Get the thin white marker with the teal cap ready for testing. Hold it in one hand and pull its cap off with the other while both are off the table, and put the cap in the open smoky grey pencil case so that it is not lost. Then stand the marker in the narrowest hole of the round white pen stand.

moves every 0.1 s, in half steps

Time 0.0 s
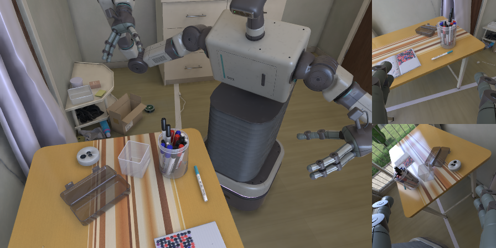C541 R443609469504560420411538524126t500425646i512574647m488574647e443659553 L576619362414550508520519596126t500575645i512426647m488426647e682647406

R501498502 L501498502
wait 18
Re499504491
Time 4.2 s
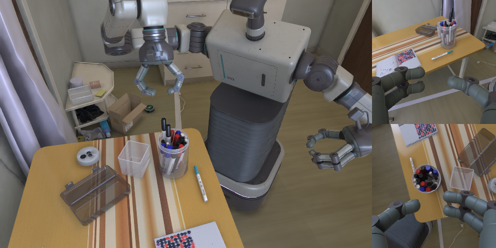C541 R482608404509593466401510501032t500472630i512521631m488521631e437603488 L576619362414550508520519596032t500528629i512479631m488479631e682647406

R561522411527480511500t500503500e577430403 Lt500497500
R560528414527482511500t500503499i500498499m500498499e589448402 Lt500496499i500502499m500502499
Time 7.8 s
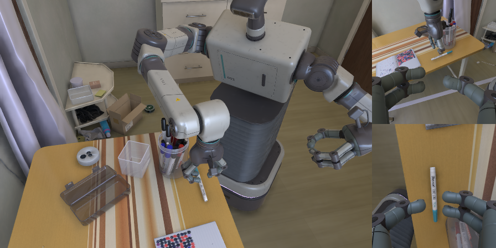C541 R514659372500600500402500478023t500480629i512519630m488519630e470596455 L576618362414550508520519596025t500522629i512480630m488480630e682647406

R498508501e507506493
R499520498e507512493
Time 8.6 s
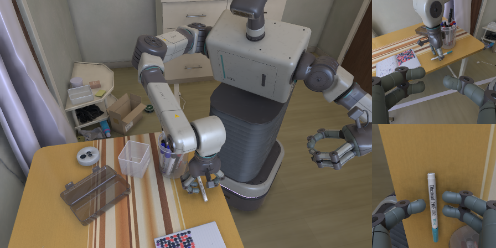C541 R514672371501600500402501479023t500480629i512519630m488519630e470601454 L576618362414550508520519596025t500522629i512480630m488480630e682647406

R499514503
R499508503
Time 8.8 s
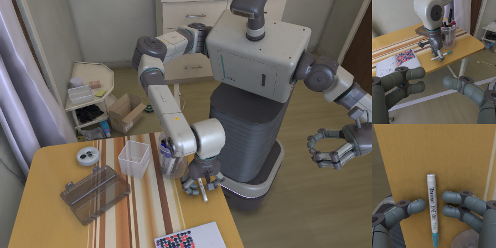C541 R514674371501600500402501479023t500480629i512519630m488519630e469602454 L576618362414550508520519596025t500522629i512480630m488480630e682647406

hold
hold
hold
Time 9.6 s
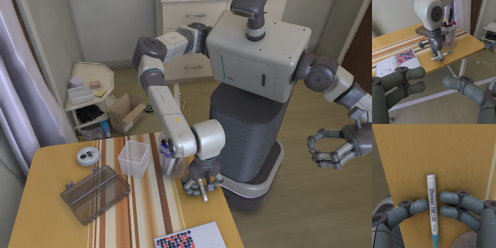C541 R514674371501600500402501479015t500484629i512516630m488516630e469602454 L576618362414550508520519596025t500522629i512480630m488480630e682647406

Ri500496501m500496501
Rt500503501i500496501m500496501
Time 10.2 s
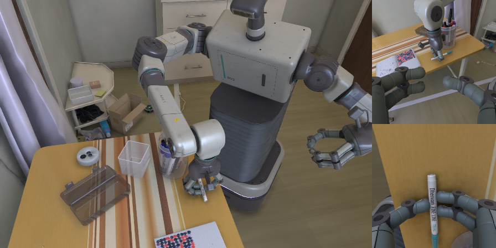C541 R514674371501600500402501479008t500486630i512511631m488510631e469602454 L576618362414550508520519596025t500522629i512480630m488480630e682647406

Rt500508494i500494496m500495496
Rt500514491i500490494m500491494
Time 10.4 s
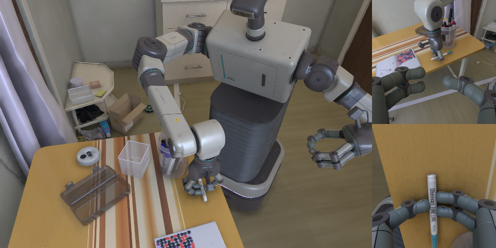C541 R514675371501600500402501479006t500487628i512510630m488510630e469602454 L576618362414550508520519596025t500522629i512480630m488480630e682647406

Rt500514491i500490494m500490494
Ri500489494m500489494
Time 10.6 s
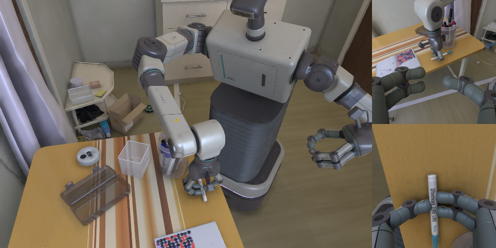C541 R514675371501600500402501479004t500489628i512510630m488510630e469602454 L576618362414550508520519596025t500522629i512480630m488480630e682647406

Rt500512493
hold
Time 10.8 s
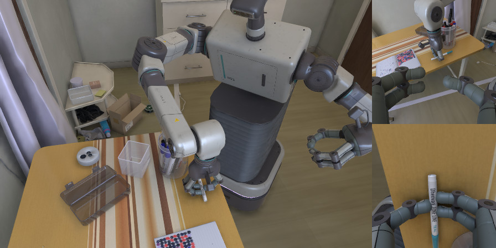C541 R514675371501600500402501479004t500489628i512510630m488510630e469602454 L576618362414550508520519596025t500522629i512480630m488480630e682647406

hold
R501490502
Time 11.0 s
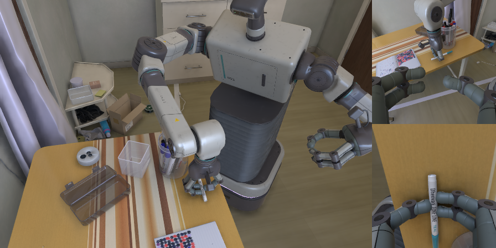C541 R514675371501600500402501479004t500489628i512510630m488510630e469602454 L576618362414550508520519596025t500522629i512480630m488480630e682647406

R500482500
R502470499 L493496500502498499500
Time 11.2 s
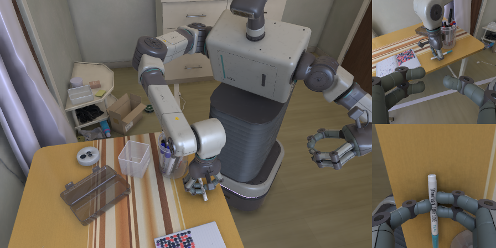C541 R514673371501600500402501479004t500489628i512510630m488510630e470602454 L576618362414550508520519596025t500522629i512480630m488480630e682647406

R503462498 L486496497506496498500
R503450493495502496500 L477498498511494498500
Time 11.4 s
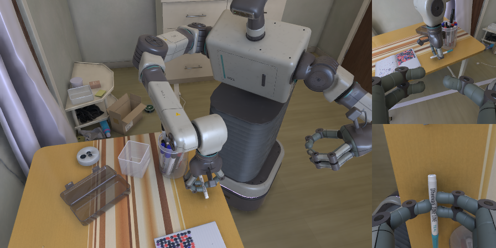C541 R515668370501600500402501479004t500489628i512510630m488510630e470600454 L574618361414551508518516597025t500522629i512480630m488480630e683645405

R502442492490508492500 L468498502517492496500
R499434491486514486500 L458498509522488493500
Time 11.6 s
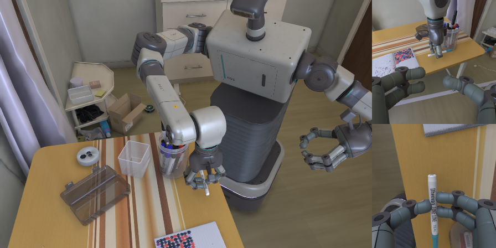C541 R515662369504600495402504483004t500489628i512510630m488510630e469598455 L570618361415552509515508599025t500522629i512480630m488480630e683641404

R499432491482516483500 L452500515524484493500
R496438491481518482500 L453502517524484493500
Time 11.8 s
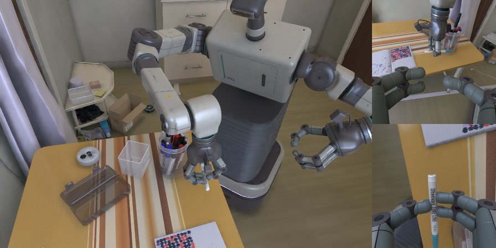C541 R515657367509599490401508487004t500489628i512510630m488510630e466596458 L566619362416553509511501599025t500522629i512480630m488480630e684633402

R497450492483516482500 L458502516523486494500e496456483
R496456493483516482500 L461502517521486496500e474504472
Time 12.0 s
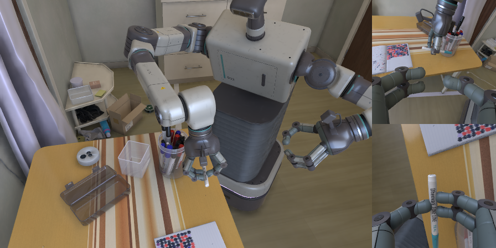C541 R514650366516597481401515494004t500489628i512510630m488510630e462595460 L560619364417555509504490599025t500522629i512480630m488480630e685627401

R493454493481518482500 L451506523524486493500e452536457
R489450495478520478500 L442506529528484491500e438542450
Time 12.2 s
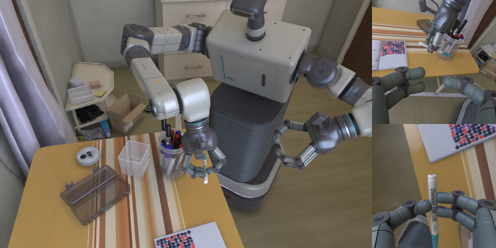C541 R514646365521594473402522500004t500489628i512510630m488510630e459595463 L554621366418556510498480598025t500522629i512480630m488480630e680629397

R486448497477520477500 L436506533531482492500
R484452498476520478500 L432508535531482492500
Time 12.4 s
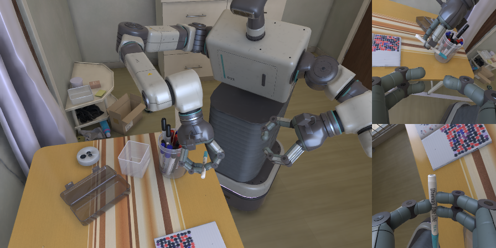C541 R513641364525590466404528504004t500489628i512510630m488510630e454595468 L549621369419557510493472596025t500522629i512480630m488480630e674633392

R484456501476522478500 L430510535531482492500
R483458504477522477500e463504542 L428510533531482492500
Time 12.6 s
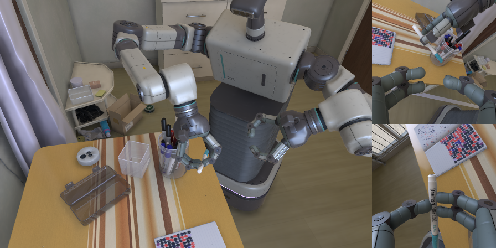C541 R511636363530583453408539510004t500489628i512510630m488510630e450595473 L540623373420559512484459590025t500522629i512480630m488480630e667636387

R478462507477522477500 L426514533531482492500
R476464511478520478500 L425516531529482493500
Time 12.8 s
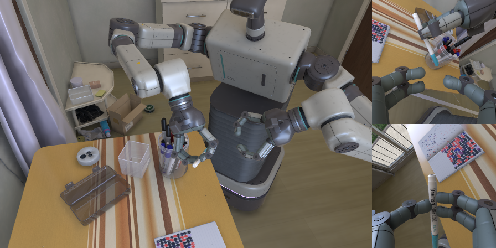C541 R509633363532578446411545512004t500489628i512510630m488510630e445595478 L534624376421560513478452585025t500522629i512480630m488480630e659638383

R473472518479518480500 L428518529526484492500
R474478519482516483500 L436516523520488494500
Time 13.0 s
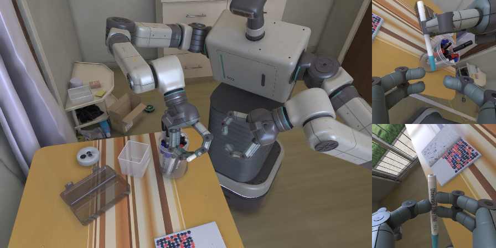C541 R506629365534569436417554515004t500489628i512510630m488510630e441596483 L524627379422561515471444577025t500522629i512480630m488480630e652639380

R476482521486512486500 L447514518515492497500
R477488520489508491500 L460512512511494498500
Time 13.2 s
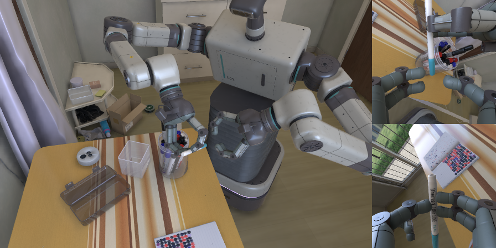C541 R503627367534565432421559516004t500489628i512510630m488510630e438597488 L519629381422561516468440573025t500522629i512480630m488480630e646640379

R481492518493506493500 L474510508508494497500
R486494514495504496500 L482504505504496499500
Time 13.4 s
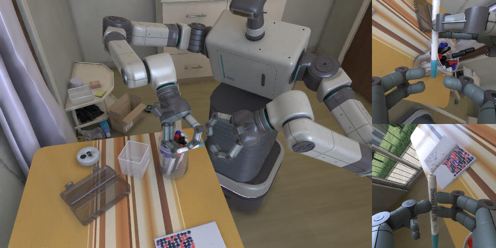C541 R501627369534562430422561516004t500489628i512510630m488510630e436598492 L516630381423561516466439571025t500522629i512480630m488480630e643641378

R494496509499502498500 L492500503
hold
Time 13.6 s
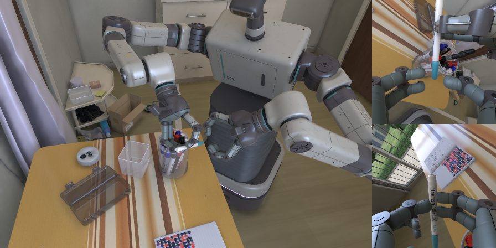C541 R500627369534562429423561516004t500489628i512510630m488510630e436598493 L515631381422561516466438571025t500522629i512480630m488480630e642641378

R501498502 L501498502
Rt500512494i500488493m500488493
hold
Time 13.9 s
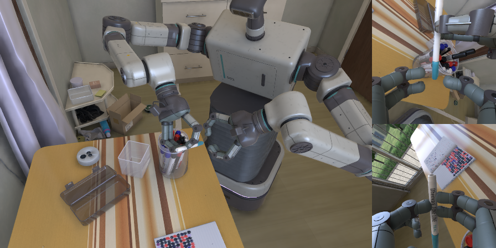C541 R500627369534562429422561516004t500489628i512510630m488510630e436598493 L515631381422561516466438571025t500522629i512480630m488480630e642641378

hold
L495500503t500499500
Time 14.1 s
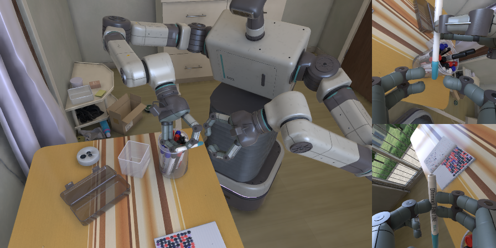C541 R500627369534562429422561516004t500489629i512509629m488509630e436599493 L515631381422561516466438571025t500522629i512480630m488480630e642641378

L487506506502500499500t500497499i500502499m500502499
L481510508501502497500t500497500i500502500m500502500
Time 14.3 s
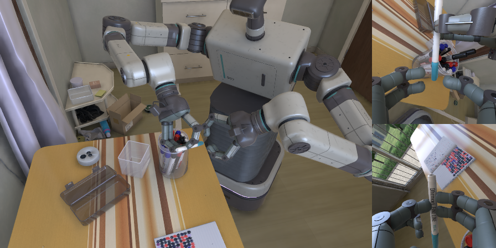C541 R500627369534562429422561516004t500489629i512509629m488509630e436598493 L514631381422561516466438571024t500521629i512480630m488480630e641642378

L481512508
L481512508t500495498i500504499m500504499
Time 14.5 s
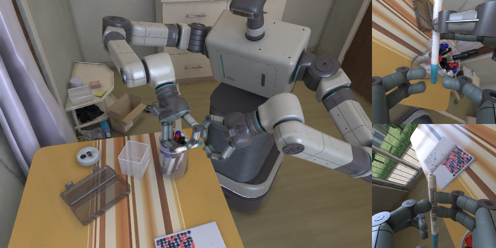C541 R500627369534562429422561516004t500489629i512509629m488509630e436599493 L512633382423562517466438571020t500519629i512482630m488482630e639642377

L483510507t500500501i500501500m500501500
L489506505t500497499i500503499m500503499
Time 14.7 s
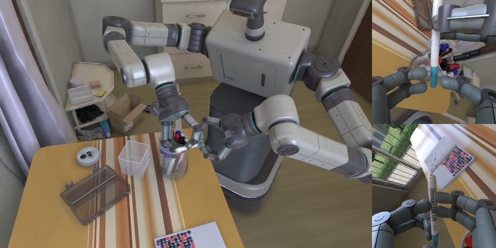C541 R500627369534562429422561516004t500489629i512509629m488509630e436599493 L510635383423562517466438571016t500517628i512483629m488483629e637643377

L493504504t500502501i500499501m500499501
L495502503
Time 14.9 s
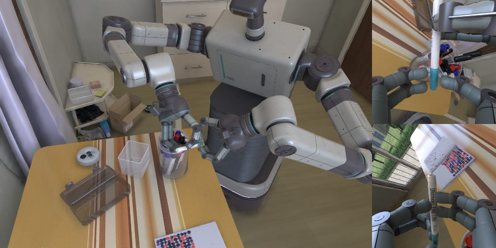C541 R500627369534562429422561516004t500489629i512509629m488509630e436598493 L509636383423562517466438571016t500517628i512484629m488484629e637643377

Lt500502501
hold
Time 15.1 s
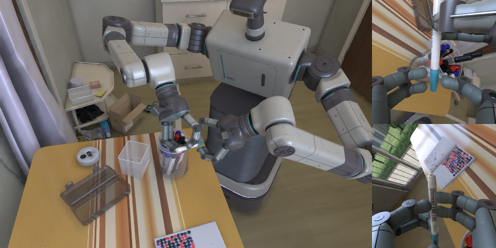C541 R500627369534562429422561516004t500489629i512509629m488509630e436598493 L509636383423562517466438571018t500518629i512483630m488483630e636643377

Lt500497500i500503500m500503500
Lt500495500i500505500m500505500
Lt500495500
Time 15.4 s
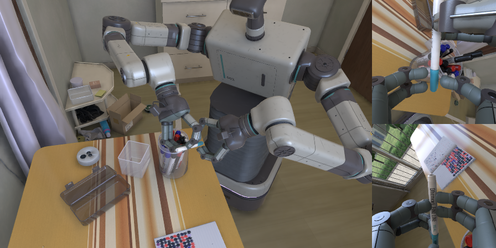C541 R500627369534562429422561516004t500489629i512509629m488509630e436598493 L509636383423562517466438571014t500516629i512485630m488485630e636643377

Lt500496500i500505500m500505500
Lt500497500i500505500m500505500
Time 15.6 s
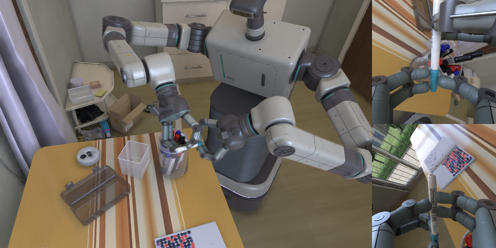C541 R500627369534562429422561516004t500489629i512509629m488509630e436598493 L509636383423562517466438571009t500514629i512487630m488487630e636643377

Lt500502500i500500501m500505500
Lt500499499i500502499m500502499
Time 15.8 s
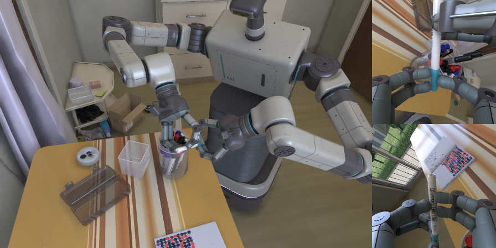C541 R500627369534562429422561516004t500489629i512509629m488509630e436599493 L509636383423562517466438571008t500514630i512488631m488489631e636643377

Lt500492495i500506496m500505496
Lt500486491i500511493m500509494
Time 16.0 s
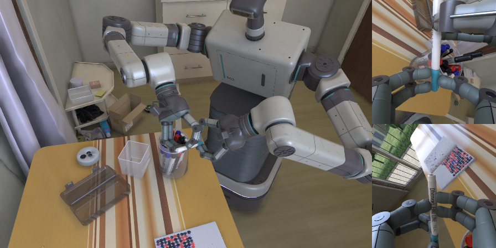C541 R500627369534562429422561516004t500489629i512509630m488509630e436599493 L509636383423562517466438571007t500513629i512489630m488490630e636643377

Lt500487491m500509494
Lt500487492i500512494m500511494
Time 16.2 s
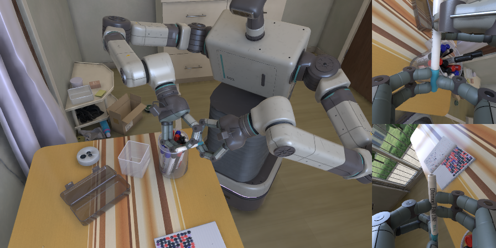C541 R500627369534562429422561516004t500489629i512509630m488509630e436599493 L509636383423562517466438571005t500512628i512490630m488490630e636643377

hold
hold
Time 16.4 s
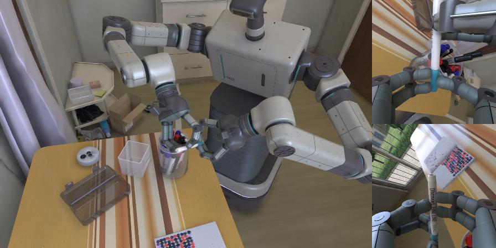C541 R500627369534562429422561516004t500489629i512509630m488509630e436599493 L509636383423562517466438571005t500512628i512490630m488490630e636643377

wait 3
L501496502
hold
hold
L502498503
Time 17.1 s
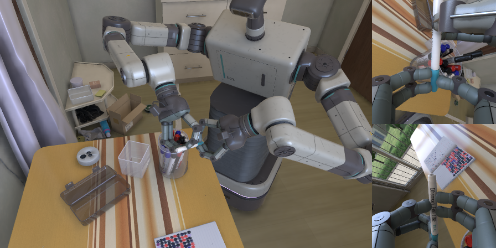C541 R500627369534562429423561516004t500489629i512509630m488509630e436599493 L509636383423562517466438571005t500512628i512490630m488490630e636643377

R500496500
L503498505
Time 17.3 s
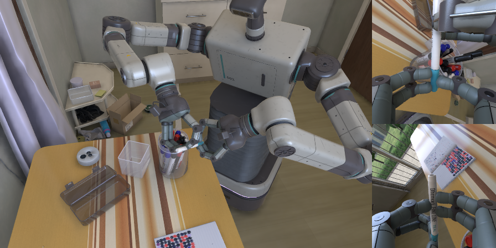C541 R500627369534562429422561516004t500489629i512509630m488509630e436599493 L509636383423562517466438571005t500512628i512490630m488490630e637643377

R497494499 L504500507
L506502508502500499500
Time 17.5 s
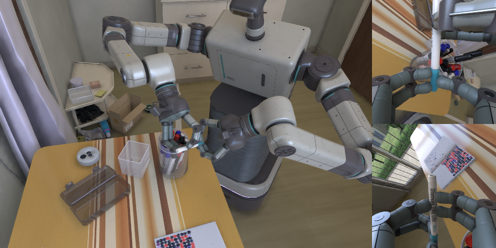C541 R501627369534562430422561516004t500488629i512509630m488509630e436599493 L509636383423562517466438571005t500512628i512490630m488490630e637643377

R496492498 L507504510
R495492496 L509506513
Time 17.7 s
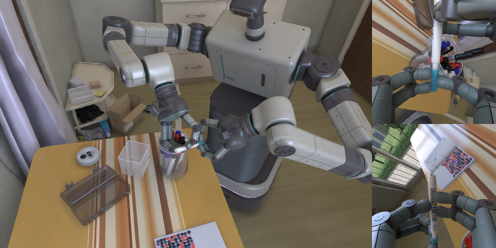C541 R500627369534562429422561516004t500488629i512509630m488509630e436599493 L510637384424562518466438570004t500512628i512490630m488490630e637643377

R498494497 L511504512
R498494497 L512504514
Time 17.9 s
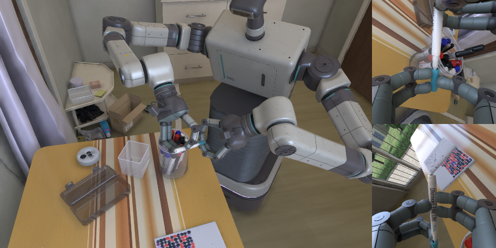C541 R499626368534562429422561516004t500488629i512509630m488509630e436599493 L511638385424562517466438571004t500512628i512490630m488490630e639644378

R496492498 L511506517
R496492498 L511508517
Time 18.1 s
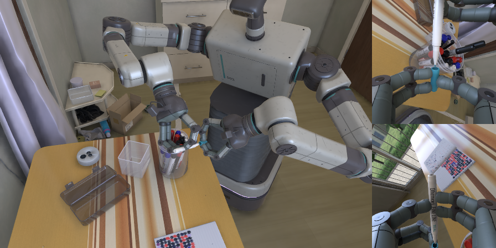C541 R499626367534562429422561516004t500488629i512509630m488509630e436599492 L512639387423562517466438570004t500512628i512490630m488490630e640644378

R496492498 L510506515
R499494498 L508502509
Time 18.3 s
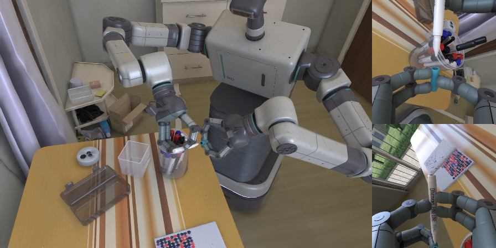C541 R498625367534562429422561516004t500488629i512509630m488509630e436599492 L513640388424562517466438570004t500512628i512490630m488490630e642645379

R500496500 L503498505
hold
hold
